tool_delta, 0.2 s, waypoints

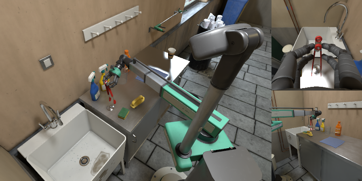R -193 856 900, -48 47 -74, -84 0 54, 15, tips 18 -12 145, 18 20 144, -18 20 146, -18 -17 146. Camera 1472, 2 71 70, 100 -3 0

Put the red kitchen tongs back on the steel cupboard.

R492500479500501500485t500504499i502497499m502491497r502507497
